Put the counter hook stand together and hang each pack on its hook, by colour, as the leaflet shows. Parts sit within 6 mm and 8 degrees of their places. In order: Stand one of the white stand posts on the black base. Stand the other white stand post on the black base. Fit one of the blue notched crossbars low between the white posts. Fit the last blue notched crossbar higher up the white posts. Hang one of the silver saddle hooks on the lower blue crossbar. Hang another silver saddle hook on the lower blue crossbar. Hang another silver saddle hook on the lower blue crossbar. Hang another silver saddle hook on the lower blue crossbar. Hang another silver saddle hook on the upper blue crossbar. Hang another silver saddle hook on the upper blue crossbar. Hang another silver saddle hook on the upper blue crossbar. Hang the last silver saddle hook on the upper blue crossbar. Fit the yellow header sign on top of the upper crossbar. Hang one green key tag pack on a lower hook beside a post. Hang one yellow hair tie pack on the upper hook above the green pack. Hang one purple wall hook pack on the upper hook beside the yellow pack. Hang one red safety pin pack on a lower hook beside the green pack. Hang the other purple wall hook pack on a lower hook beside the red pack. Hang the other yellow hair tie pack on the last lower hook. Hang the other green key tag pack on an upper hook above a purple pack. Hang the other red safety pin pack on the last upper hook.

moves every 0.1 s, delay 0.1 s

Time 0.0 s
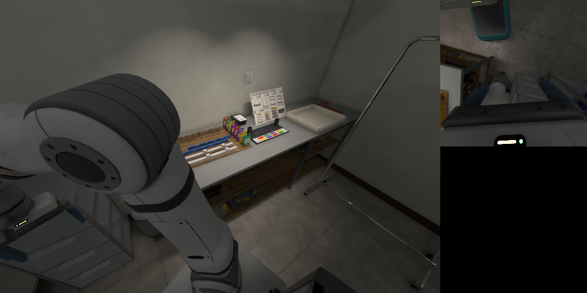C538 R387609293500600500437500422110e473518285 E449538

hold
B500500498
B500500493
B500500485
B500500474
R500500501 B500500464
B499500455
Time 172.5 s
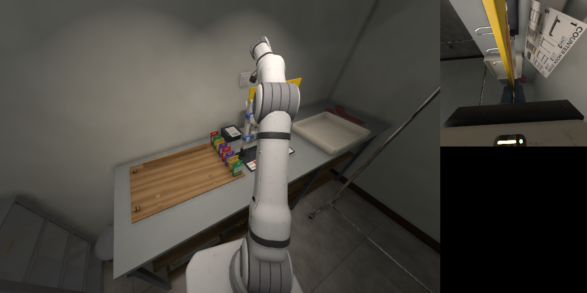C541 R572567449558575531452501588003e532538339 E486541

R500504499
hold
hold
R500500500500500500517
hold
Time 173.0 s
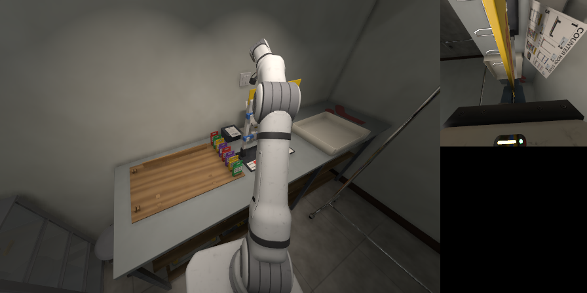C541 R572568449559575531452501588003e532537339 E486541

hold
hold
R499498499
R495493497
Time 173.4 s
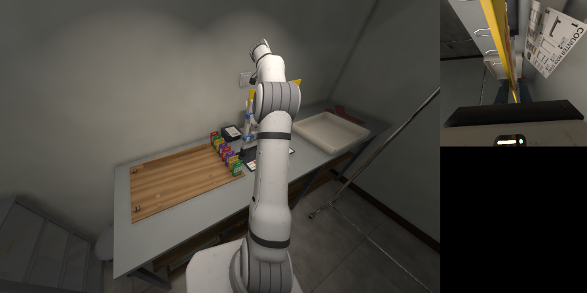C541 R572568449559575531452500588020e532537339 E486541

R489486494
R483479491
R480475488500499500500
R480475484500495501500
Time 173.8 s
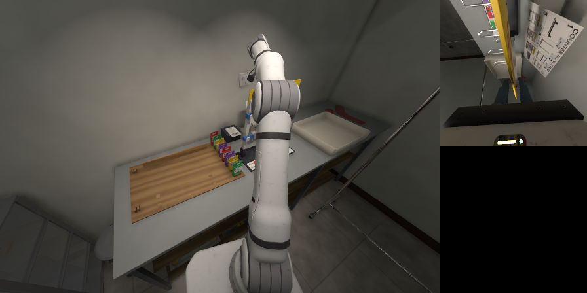C541 R568563447559575532452500588020e530536337 E486541

R482478480500490502540
R485483473500486504540
R488489467500483505540
R491497464501482505540
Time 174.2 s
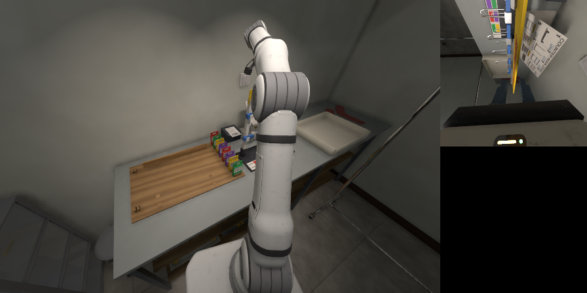C541 R560554439552576539442499581031e528527325 E486541

R494504464503482506537
R496513465503482506500
R497520465502482506500
R496528465502482505500
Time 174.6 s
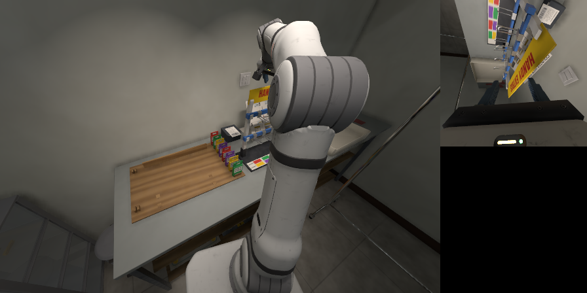C541 R558555426537578551425492566063e529518301 E486541

R495535466502482504500
R494541468502482503500
R493544470501482502500
R491546472501482501500
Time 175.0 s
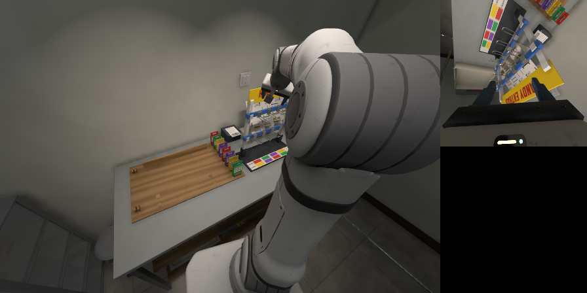C541 R556568411517578561411485543077e528515283 E486541

R489546474501483500500
R488547477500484499500
R487547479499484498500
R486547481499484498500
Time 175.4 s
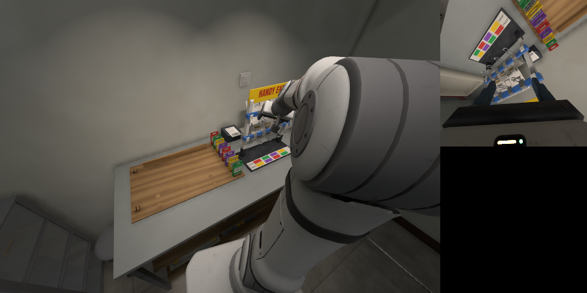C541 R552589399499576564403484517077e527514277 E486541

R485547482499485498500
R483548483499485497500
R482548484499485496500
R481547485499485496500
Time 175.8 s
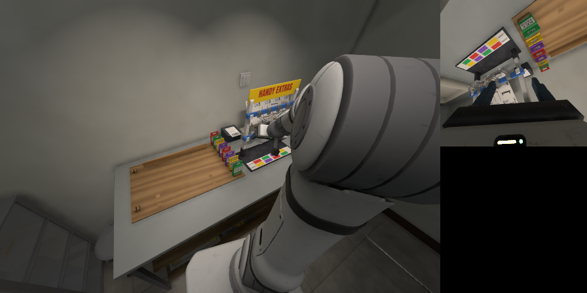C541 R546607391488577562401486499077e528514280 E486541

R481546486499486496500
R480545488499486496500
R479545490499486495500
R479544492499487495500
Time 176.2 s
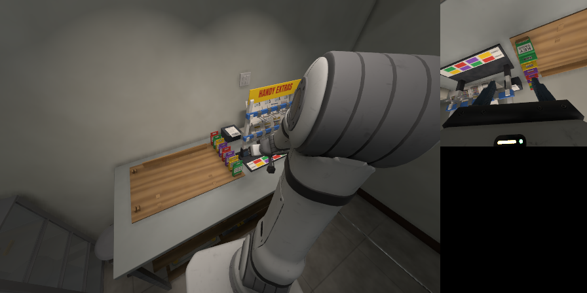C541 R537629384479579557403492476077e531515289 E486541

R479543494499488495500
R481541499499489496500
R484537503499491497500
R489527506
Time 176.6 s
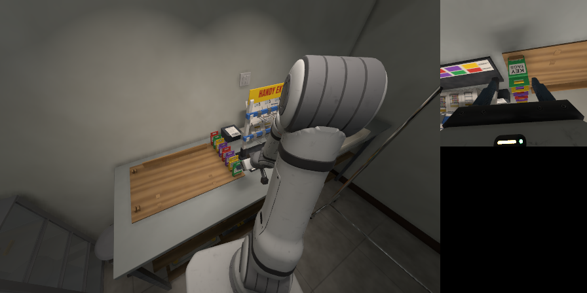C541 R529647382475582552409498459077e533519305 E486541

R494516506500498499500
R497506504
hold
hold
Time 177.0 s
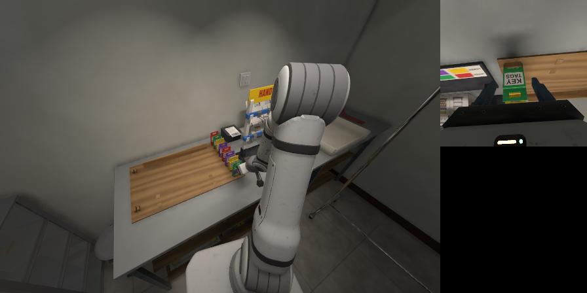C541 R525655384474583550411500455077e534523315 E486541

hold
hold
R499505503
R497510506500500500490
R495516510
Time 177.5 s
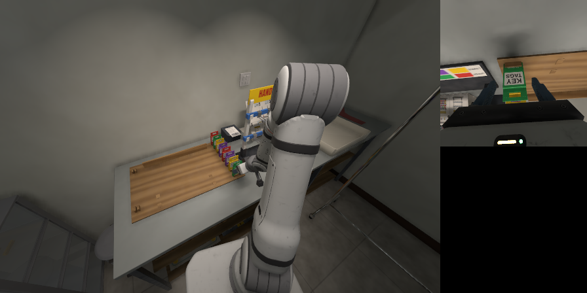C541 R525655385474582550411500455077e534523316 E486541

R494518511
R495515509
R497510506
R499505503
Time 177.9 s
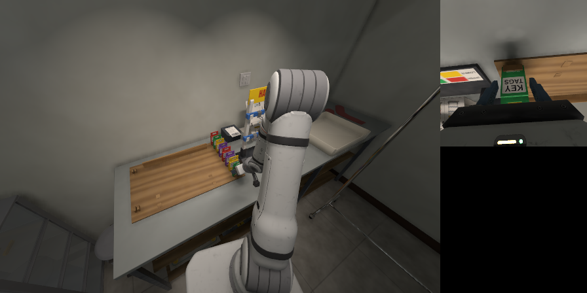C541 R523662388474583550411499455067e534527324 E486541

hold
hold
R500499499500500500486
hold
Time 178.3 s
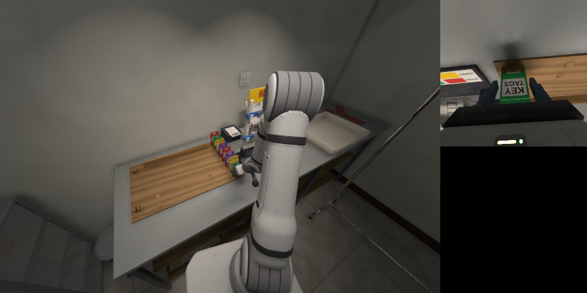C541 R523664389474583550411500455067e534528326 E486541

R500500500
hold
R500499500
R500492500
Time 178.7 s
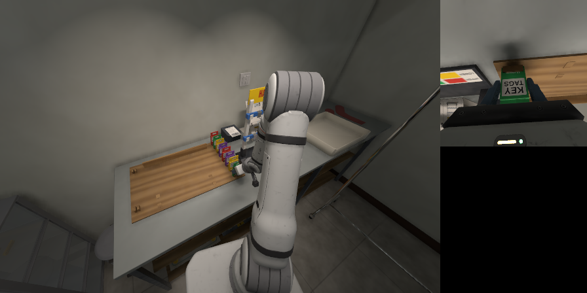C541 R523663389474583550411500455057e534528326 E486541

R501483500
R504477498501500500500
R511475497
R526474499502500500500
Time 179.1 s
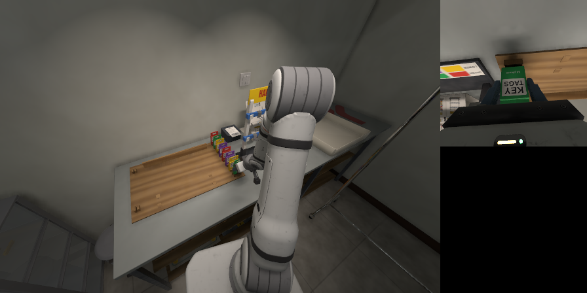C541 R524656389474582551411500455057e533525320 E486541

R541475503503500500500
R551481508503500500500
R554488514
R555495517
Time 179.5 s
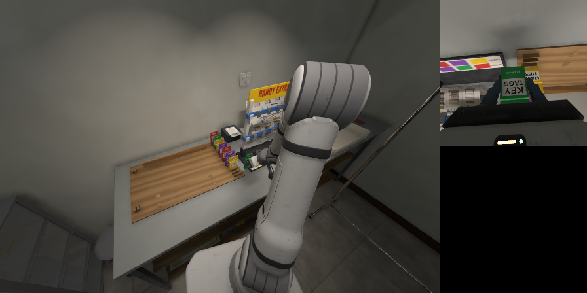C541 R541647391474580554411501455057e539522312 E486541

R555498519
R554499520500500499500
R553500522
R553501523499499500500
